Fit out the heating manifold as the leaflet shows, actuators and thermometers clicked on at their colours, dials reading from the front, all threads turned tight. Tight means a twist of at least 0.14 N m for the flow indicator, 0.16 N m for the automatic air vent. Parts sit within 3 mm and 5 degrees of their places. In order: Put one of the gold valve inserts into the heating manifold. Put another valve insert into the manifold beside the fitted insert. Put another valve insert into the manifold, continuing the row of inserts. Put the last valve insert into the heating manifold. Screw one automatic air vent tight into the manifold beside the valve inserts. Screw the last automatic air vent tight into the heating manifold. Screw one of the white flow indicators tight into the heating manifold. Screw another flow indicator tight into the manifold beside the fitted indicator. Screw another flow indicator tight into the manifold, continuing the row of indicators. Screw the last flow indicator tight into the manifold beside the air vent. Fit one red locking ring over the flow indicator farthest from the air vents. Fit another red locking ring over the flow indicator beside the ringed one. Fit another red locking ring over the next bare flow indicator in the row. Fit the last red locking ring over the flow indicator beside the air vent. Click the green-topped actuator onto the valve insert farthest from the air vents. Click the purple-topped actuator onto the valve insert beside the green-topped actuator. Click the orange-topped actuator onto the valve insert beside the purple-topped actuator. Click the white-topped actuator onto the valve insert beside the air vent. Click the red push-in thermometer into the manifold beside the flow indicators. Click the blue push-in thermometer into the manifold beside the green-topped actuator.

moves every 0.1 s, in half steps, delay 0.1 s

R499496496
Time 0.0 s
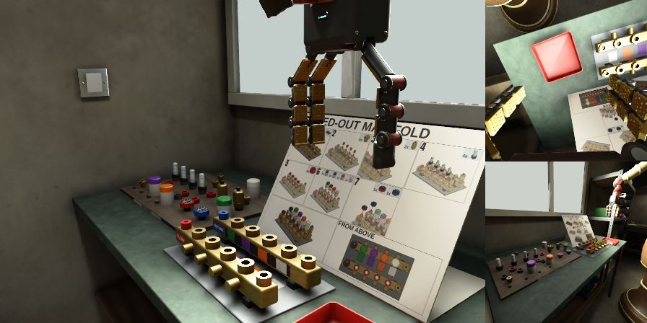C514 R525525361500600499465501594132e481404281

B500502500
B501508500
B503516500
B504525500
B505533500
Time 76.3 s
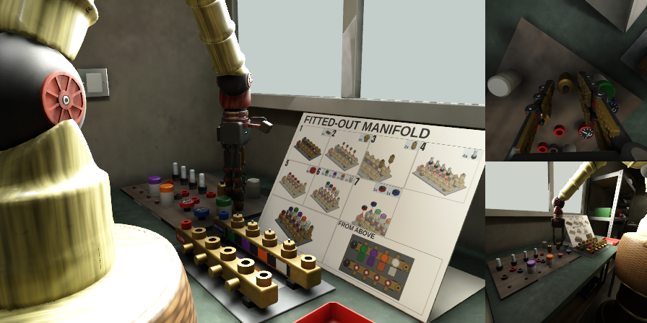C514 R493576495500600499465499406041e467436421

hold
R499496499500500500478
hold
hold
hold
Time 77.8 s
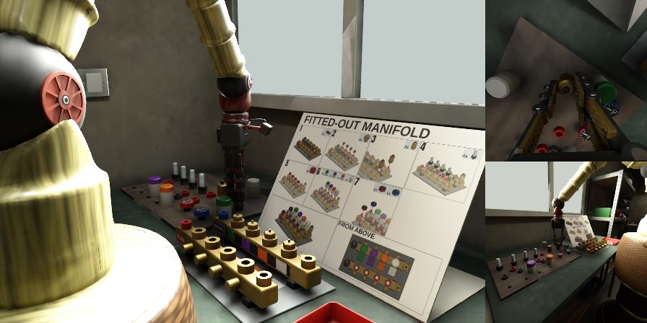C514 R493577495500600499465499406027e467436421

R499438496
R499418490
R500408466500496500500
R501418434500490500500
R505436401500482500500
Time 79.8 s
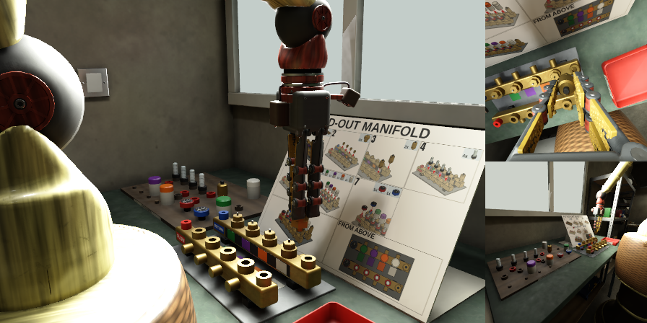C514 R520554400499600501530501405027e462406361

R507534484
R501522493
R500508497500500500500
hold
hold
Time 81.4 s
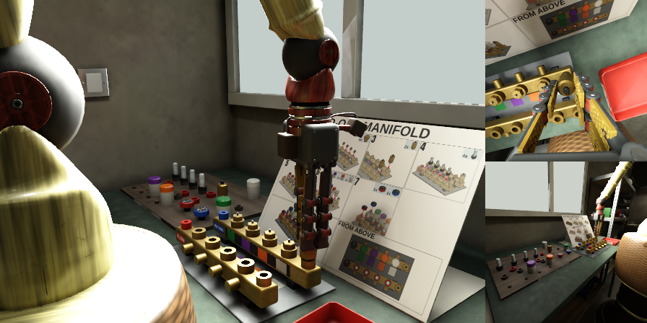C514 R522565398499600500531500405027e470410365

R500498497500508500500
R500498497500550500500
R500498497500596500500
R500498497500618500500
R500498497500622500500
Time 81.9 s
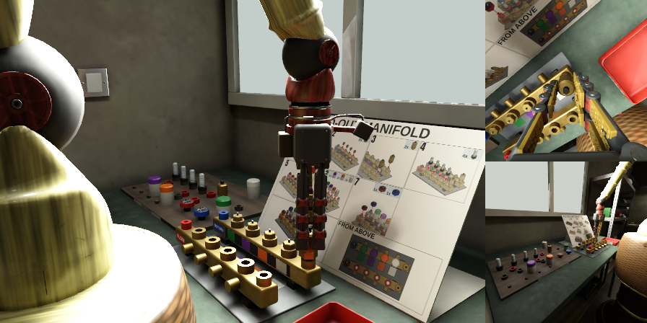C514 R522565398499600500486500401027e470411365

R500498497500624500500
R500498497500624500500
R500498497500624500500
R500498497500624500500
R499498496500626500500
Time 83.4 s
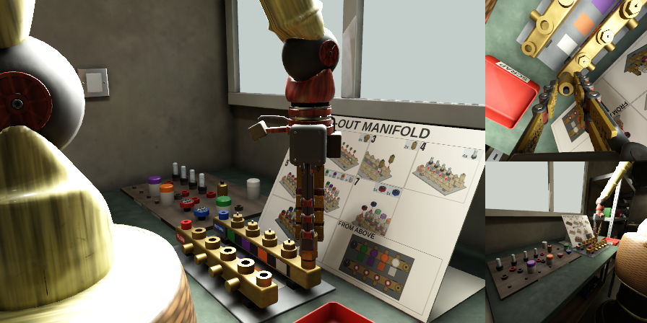C514 R522565398500600500535501594027e470410366

R500496497500622500500
R500496497500622500500
R500496497500624500500
R500496497500624500500
R500496497500622500500
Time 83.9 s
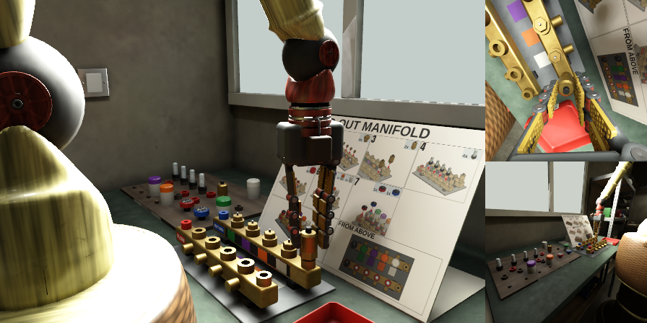C514 R522565398499600500600501509027e470410366

R500496497500622500500
R500496497500614500510
R500496497500574500509
hold
R500496497500504500500
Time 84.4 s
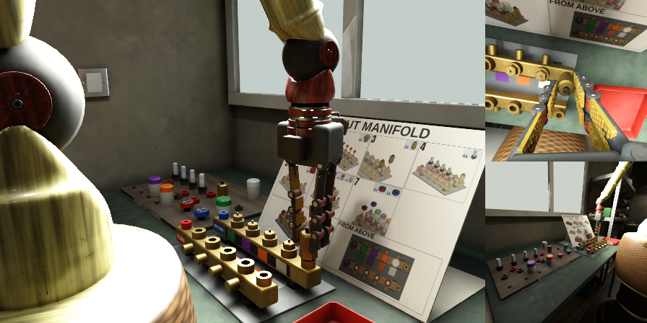C514 R522565398499600500570500429028e471410366

hold
hold
R499498499500492500500
R499498499500450500500
R499496496500404500500
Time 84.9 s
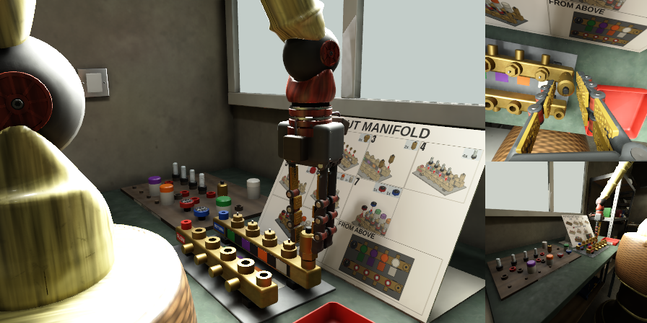C514 R522565398499600500574500433036e471410366

R499496496500382500500
R500496497501378501500
R499498499501378501500
R499498499501378499500
R497496497501376499500
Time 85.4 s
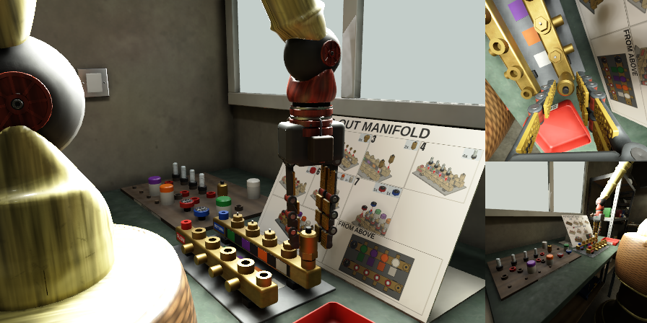C514 R522565398499600500594501533036e471410366

R499496496500376500500
R500496497500378500500
R500498497500378500500
R500498497500378500500
R497498497500376500500
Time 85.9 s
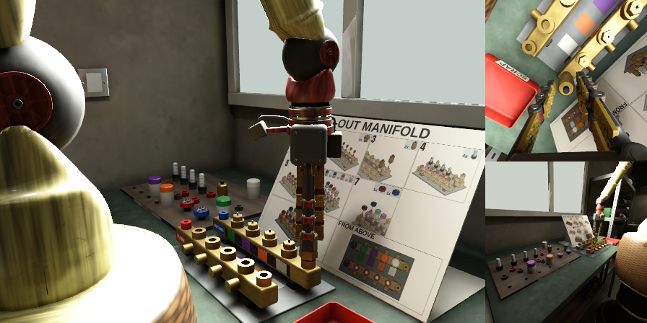C514 R522565398500600500511501599036e470410366

R499496499500376500500
R499496499500378500500
R500498497500378500500
R500498497500378500500
R500496497500378500500
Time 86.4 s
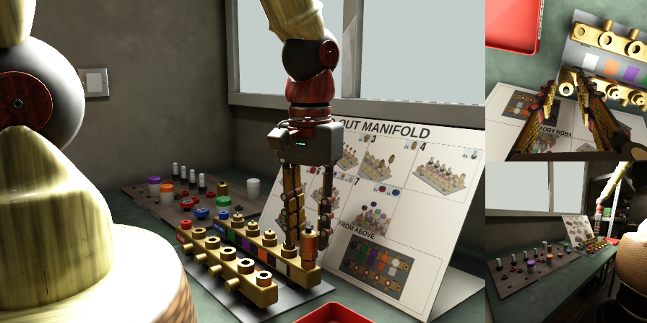C514 R522565398500600499415500553036e471410366

R499496499500376500500
R497498497500376500500
R497498497500378500500
R500496497503378500500
R500496497503376500500
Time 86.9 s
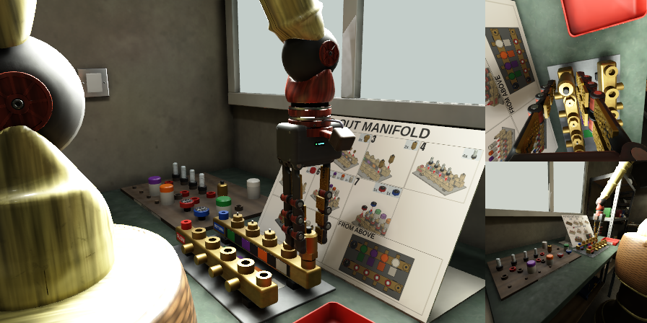C514 R522565398500600500415499447036e471410366

R499496496500376500500
R497498497499378499500
R499498499500378500500
R499498499500386500483
R500496497501426499500
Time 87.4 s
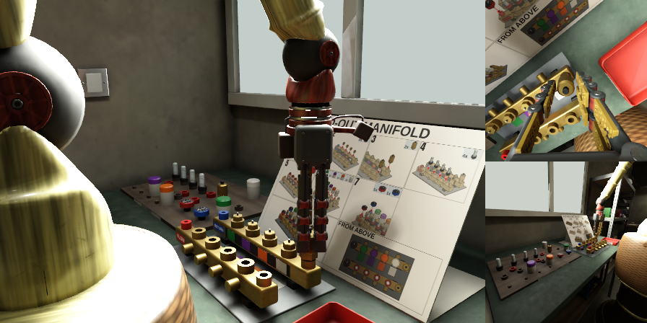C514 R522565398499600500511500401036e471410366

hold
R497496497500496500500
hold
R499498496
hold
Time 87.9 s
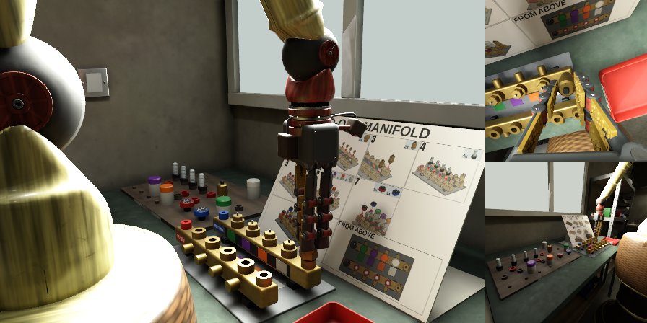C514 R522565398500600500532500405027e471410366

hold
hold
hold
hold
hold
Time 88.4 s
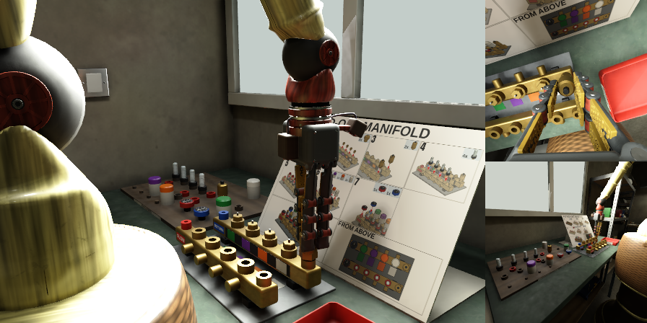C514 R522565398500600500532500405027e471410366

R499498496500550500500
R499498496500600500500
R499498496500622500500
R499498496500624500500
R499498496500624500500
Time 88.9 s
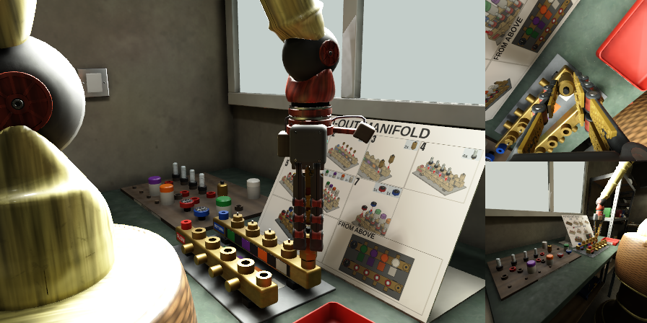C514 R522565398500600500466500406027e471410366

R499498496500624500500
R499498499500624500500
R499498499500622500500
R499498499500622500500
R500498497500624500500
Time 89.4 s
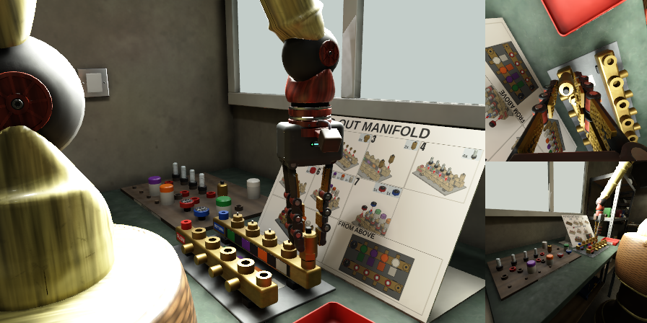C514 R522565398500600500400500490027e471410366

R500498497500624500500
R500498497500622500500
R500498497500622500500
R500498497500624500500
R500498497500624500500
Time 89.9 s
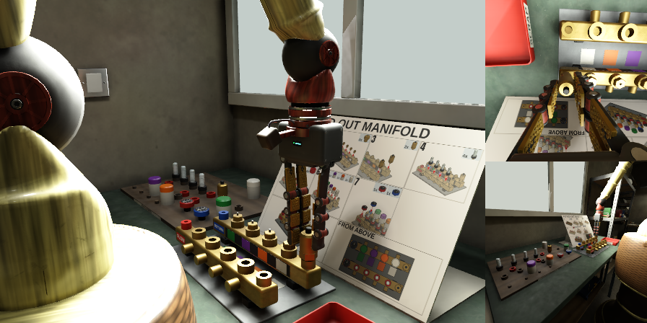C514 R522565398499600500448500585027e471410366

R500498497500624500500
R500498497500622500500
R500498497500622500500
R500498497500622500500
R500498497500624500500
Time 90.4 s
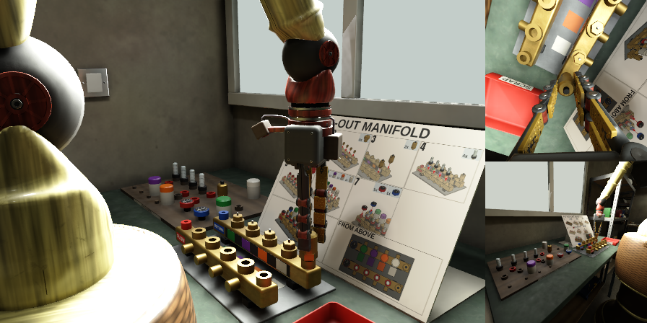C514 R522565398499600500554501584027e471410366

R500498497500624500500e501504501
R501498496500622500500
R501498496500622500500
R501498496499624501500
R500498497499624501500
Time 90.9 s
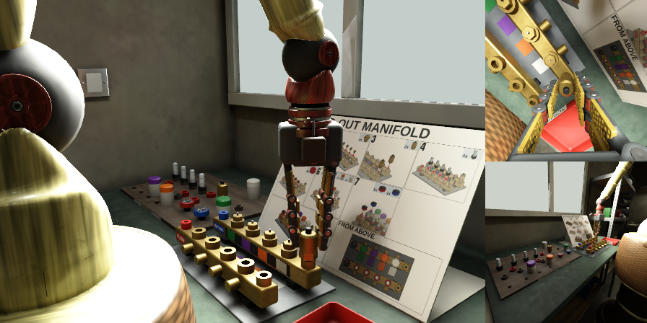C514 R522565398499600500599501487027e471410366

R499498496500614500510
R499498496500572500509
R499498496500528500500
hold
hold
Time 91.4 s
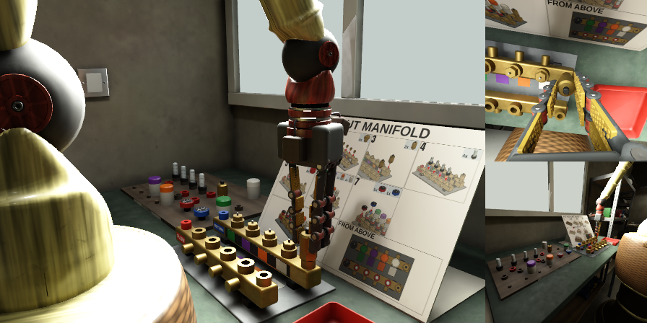C514 R522565398500600500570500429030e471410366

hold
R499496499500492500500
R499496499500450500500
R500496497500404500500
R500498497500382500500
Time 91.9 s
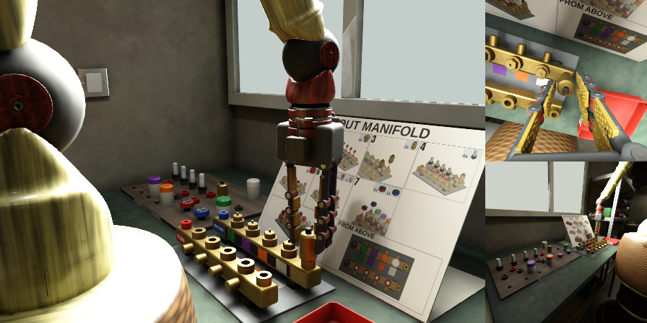C514 R522565398499600500585500448036e471410366

R500498497500378500500
R497498497500376500500
R497496497500376500500
R497496497500378500500
R500496497500378500500
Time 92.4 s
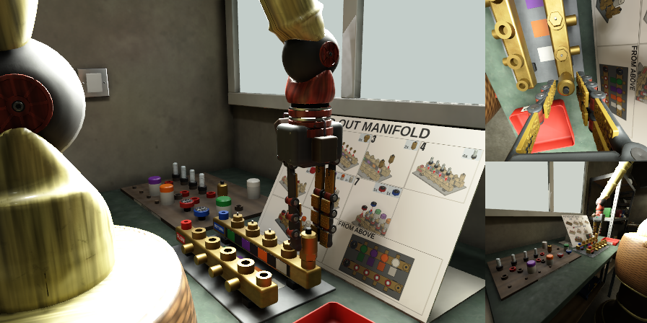C514 R522565398500600499584501554036e471410366

R500498497500378500500
R500498497500378500500
R497498497500378500500
R499496499500376500500
R500496497500376500500
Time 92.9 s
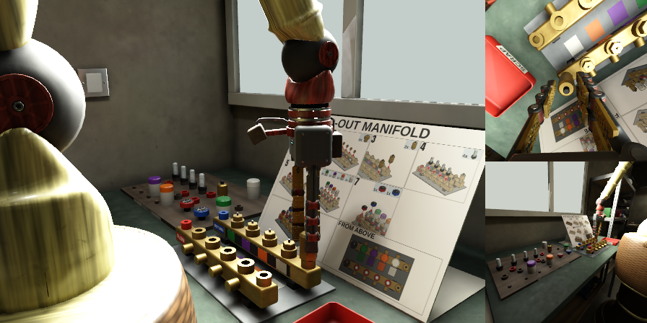C514 R522565398500600499500501600036e471410366

R500496497500378500500
R499498496500378500500
R499498499500376500500
R499498499500376500500
R499496499500378500500
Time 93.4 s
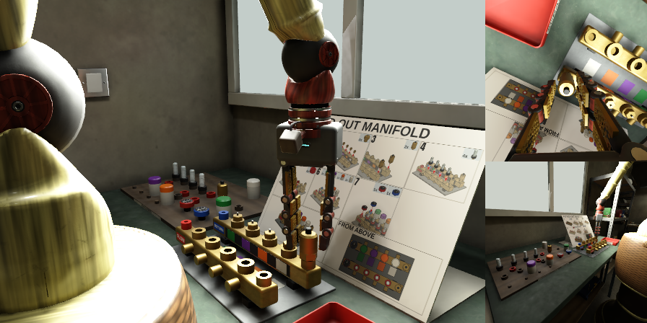C514 R522565398500600500405500533036e471410366

R500496497500378500500
R500496497500378500500
R499498499500378500500
R497498497500376500500
R497498497500376500500
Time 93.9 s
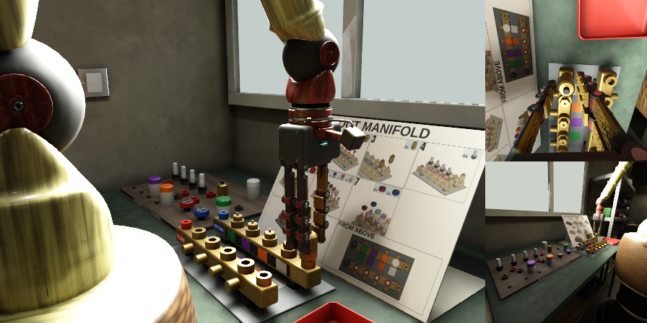C514 R522565398500600500429499429036e471410366

R500496497503378500500
R500496497503378500500
R500496497500386500483
R497498497500426500500
R499498499500472500500
